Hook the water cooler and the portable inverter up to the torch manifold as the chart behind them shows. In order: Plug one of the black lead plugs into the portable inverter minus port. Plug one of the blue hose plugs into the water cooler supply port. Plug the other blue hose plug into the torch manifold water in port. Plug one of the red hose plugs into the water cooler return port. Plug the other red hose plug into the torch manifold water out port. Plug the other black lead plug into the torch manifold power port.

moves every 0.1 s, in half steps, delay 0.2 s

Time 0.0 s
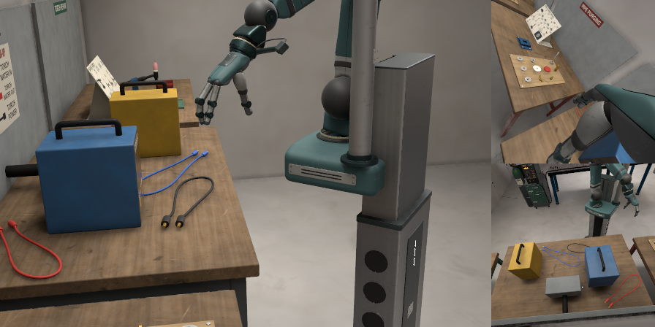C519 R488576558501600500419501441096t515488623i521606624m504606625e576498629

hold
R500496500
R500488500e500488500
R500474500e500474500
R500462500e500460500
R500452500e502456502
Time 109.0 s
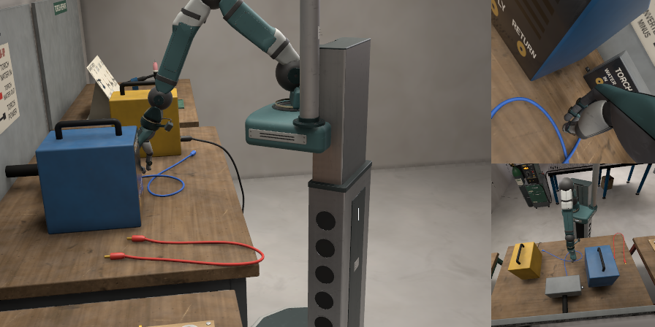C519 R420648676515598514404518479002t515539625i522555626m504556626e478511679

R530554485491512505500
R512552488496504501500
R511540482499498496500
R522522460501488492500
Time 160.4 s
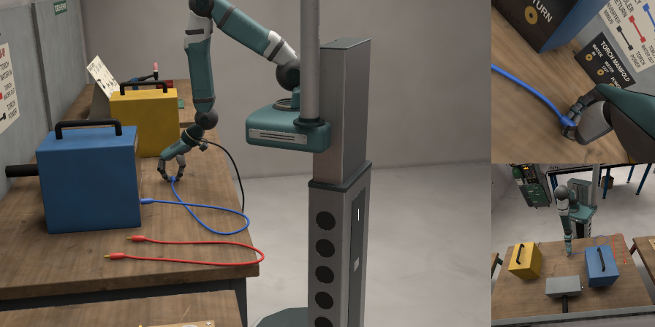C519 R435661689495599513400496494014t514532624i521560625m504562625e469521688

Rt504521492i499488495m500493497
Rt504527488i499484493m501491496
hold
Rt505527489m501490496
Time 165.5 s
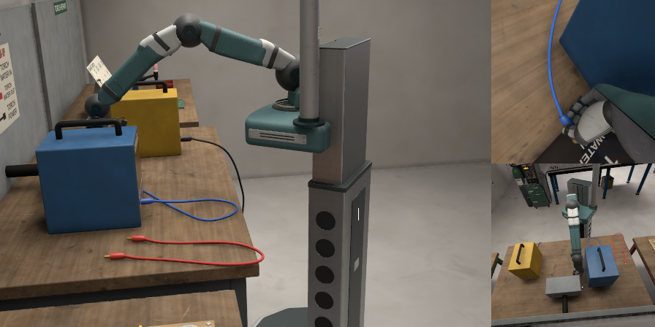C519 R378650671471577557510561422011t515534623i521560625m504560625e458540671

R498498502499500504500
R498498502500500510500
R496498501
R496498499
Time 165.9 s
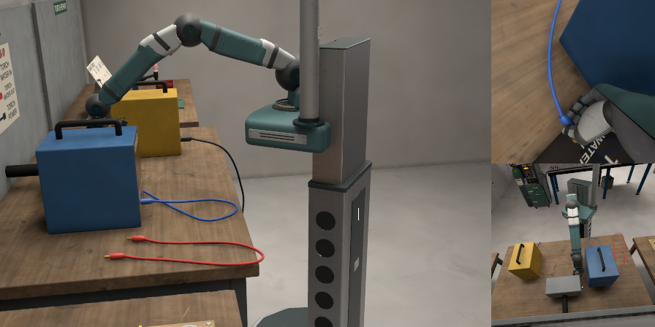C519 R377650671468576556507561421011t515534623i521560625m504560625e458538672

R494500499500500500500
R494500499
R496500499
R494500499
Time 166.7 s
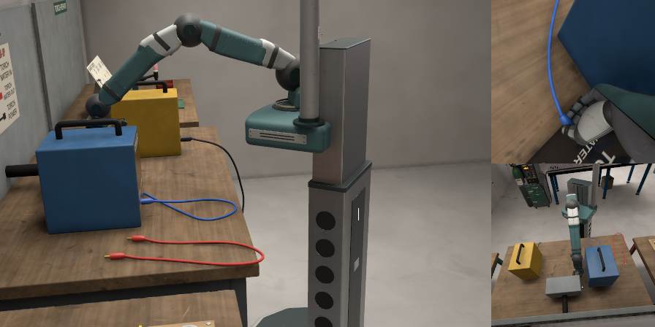C519 R376650671467576556507561421011t515534623i521560625m504560624e458539672

R488498498
R486498498
R483500497
Rt498525489m501491496
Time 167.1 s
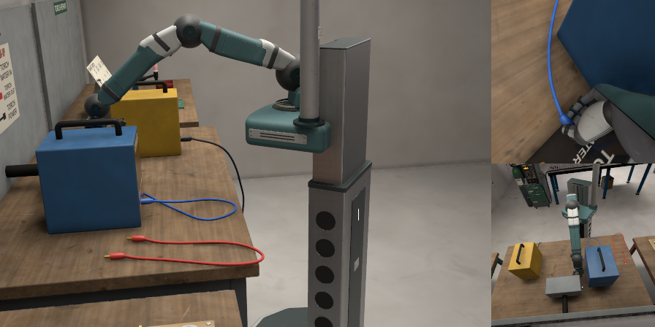C519 R374650671468576556507561421011t515534623i521560625m504560624e457540672

hold
hold
R496500499t498513495i500491497m500496498
R500500500t500501500i500500501m499500500
R502500500t500498500i500502500m500502500
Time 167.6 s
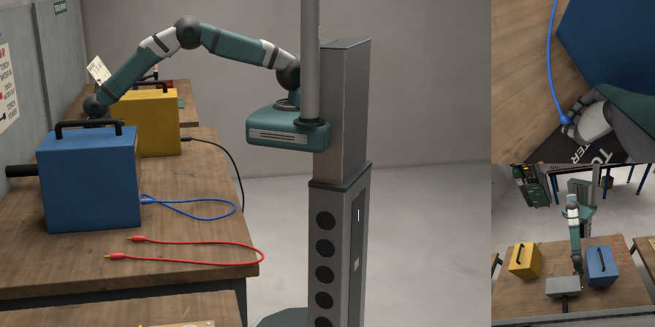C519 R374650671468576556507561421011t516534623i521560625m504560624e457541671

R502500500500502500500i500502500m500502500
R502500502498504500500
R507500503498508500500
R515500504496514501500
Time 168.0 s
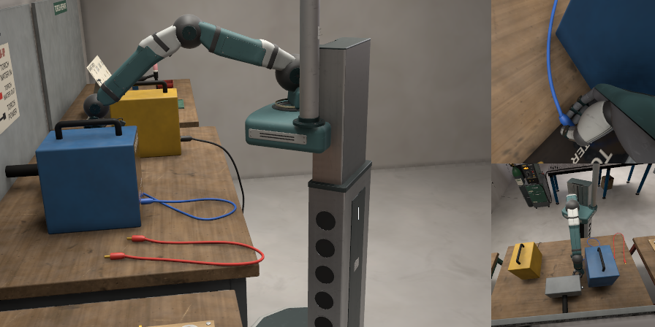C519 R374650671468576556506561421016t516531624i522562625m504562624e458540672

R523500505496522501500t499503501i499496500m500497501
R523500507494522501500
R521500505496520501500i500495500m500501500
Rt500498500i500495500
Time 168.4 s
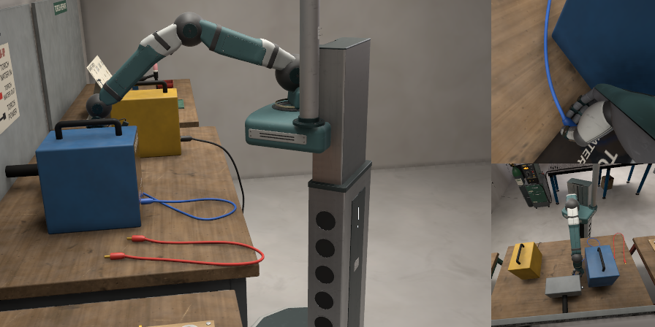C519 R378650672474577558496559419014t515532624i521561625m504563626e459537672

Ri500495500
Ri500494500
R498500500i500494500
R496498501i500493499
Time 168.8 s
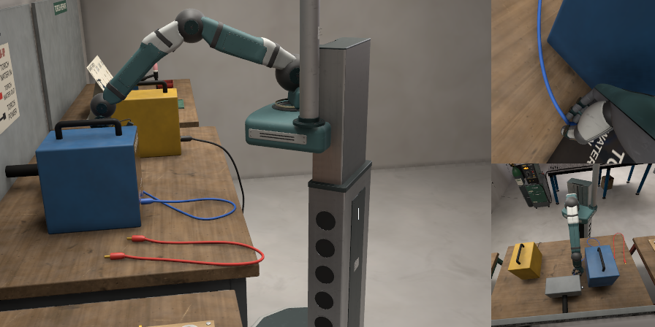C519 R380650672478578558491558419014t515531624i521556626m504564625e459536672

R494496499500502500500t500501500i500493498
R492494499t502516496i499487495m500495499
R492494499500500500500t500501500i499497499m500495500
R490494498
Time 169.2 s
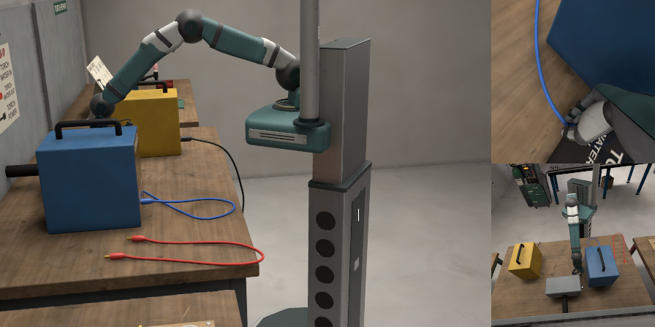C519 R379650672479579558490558419010t515532624i522551626m504563625e459537672

R485494496t501510497i498491497m500498499
R483496497t502526490i498481491m501493496
R483496497t504539481i497472485m501489494
Rt504540480i497471485m501489495
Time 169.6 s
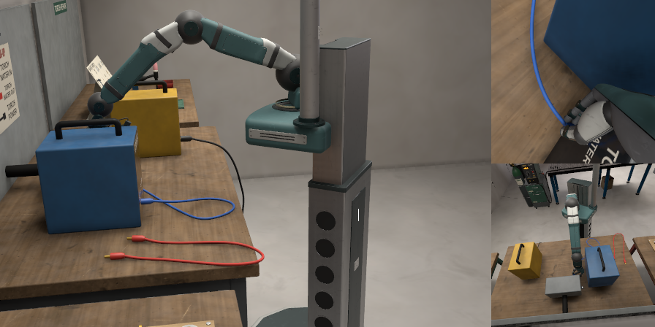C519 R378649671479579558491558419009t516532625i521552626m504560625e459538672

hold
Ri496471484m500489495
Rt504541479i496471484m500489495
R486498500
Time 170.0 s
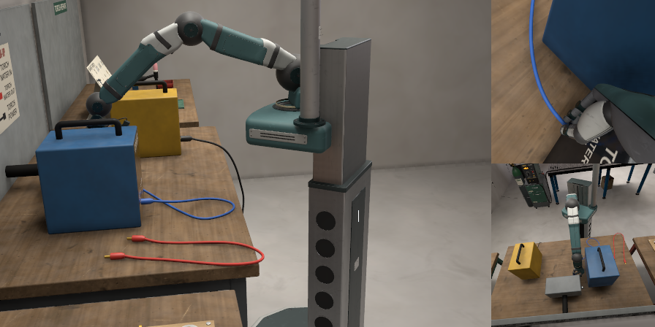C519 R378649671479579558491558419007t517533624i522551626m505558624e458538672

hold
hold
R486498498
R483498497
R481498497
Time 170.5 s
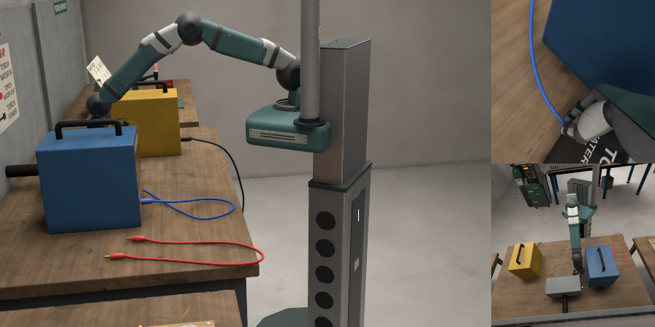C519 R378649671479579558491558419006t517533624i522552626m505558624e458539672

R479498497
hold
R480498499
hold
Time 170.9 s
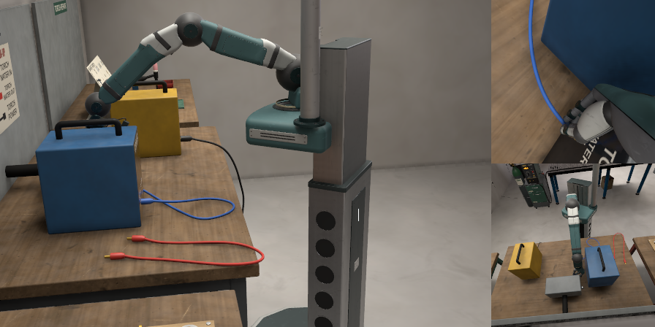C519 R377649670479579558491558419006t517534624i522552626m505558625e458540671

hold
hold
R494498501
R500500502500500500500t503540481i495471484m500489495
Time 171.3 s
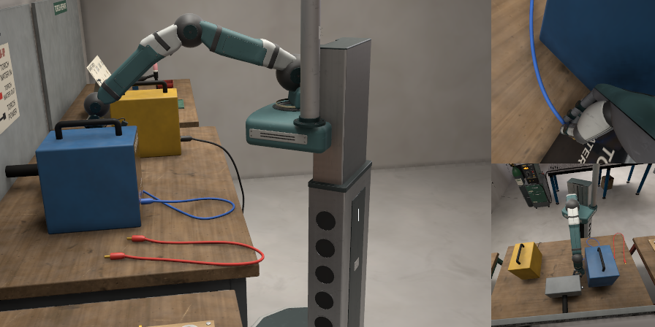C519 R376649670479579558491558419006t517534624i522552626m505558625e458540671

R502500502t501530487i497482492m500493496
Rt499509497i499499498m499503499
Rt498493500i499509499m499509501
Rt498490500i499515499m499509501
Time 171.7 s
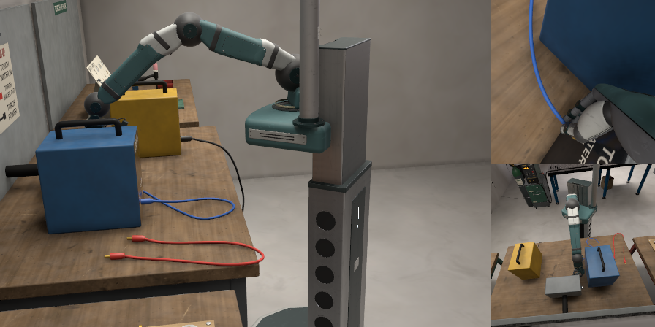C519 R377649670479579558491558419008t517535624i522555627m504561624e458539672

Rt498489500i500515498m500507501
Rt499495500i499508500m500502500
hold
R500498498t500501500i500499500
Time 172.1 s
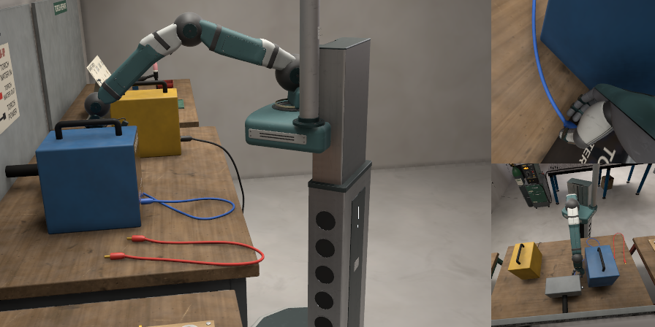C519 R377649670479579558491558419029t515525624i521569625m504568625e458539672

R503488491500498500500i500499500
R508476485
R513462478500496500500
R516454473500494500500
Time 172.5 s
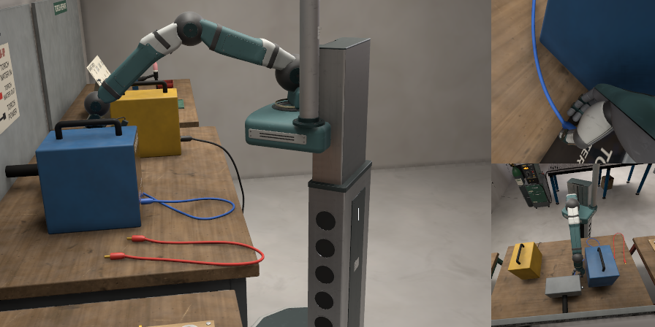C519 R378646668479579558492557419028t515526624i521568625m504568625e459537671

R516454475500494500500
R515460479
R511470480500498500500
hold
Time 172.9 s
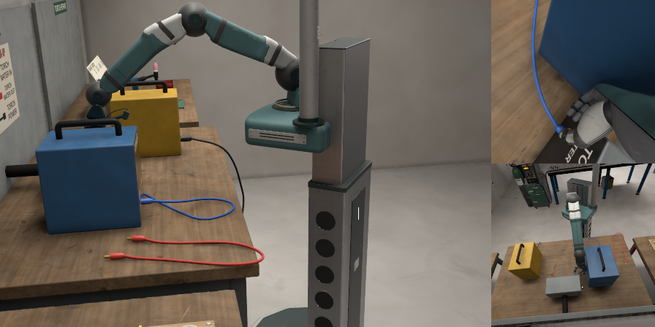C519 R380639666477579557494557418027t515526624i521568625m504568625e463531670

R505486481
R505486479500496502500
R505486481t500504500i500495500m500495500
R512486484501500504500
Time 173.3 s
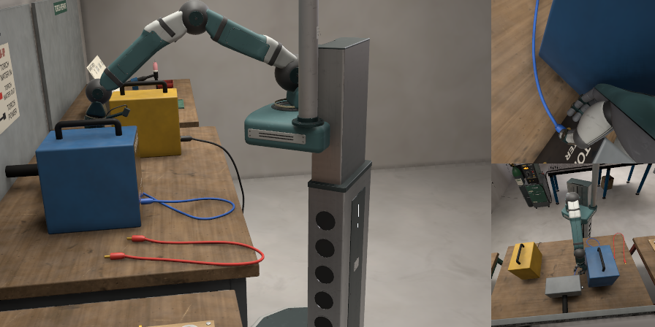C519 R380638666478579557494557418027t515526624i521568625m504567625e463530670

R518488487499502506500t500504500i500495500m500495500
R525488492499504506500t500504500i500495500m500496500
R532486495499504506500
R532488499499502508500t500503500
